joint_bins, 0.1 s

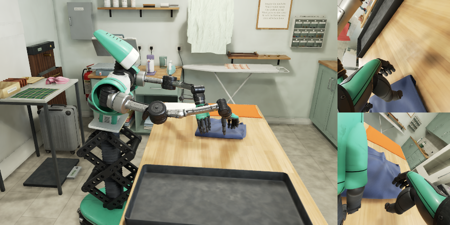R joints 86 21 -53 38 92 -72 -56, 706 -157 208, 7 10 -99, 47 88 12, 60, tips 15 9 124, 21 84 125, 4 84 125, -12 85 121, -28 87 109. L joints 92 0 -78 62 82 -67 -32, 563 -149 207, 20 16 -97, -6 99 15, 60, tips 15 -10 124, 21 -84 125, 4 -84 125, -12 -85 122, -27 -87 109. Torso joints 219. Base. Camera 511 -1627 879, -9 93 -37, 100 9 0

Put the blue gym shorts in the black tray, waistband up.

126 128 128 127 128 130 126 159 128 128 128 128 128 128 128 128 128 128 128 128 128 128 128 126 128 127 128 126 130 128 159 128 128 128 128 128 128 128 128 128 128 128 128 128 128 128 128 128 128 128
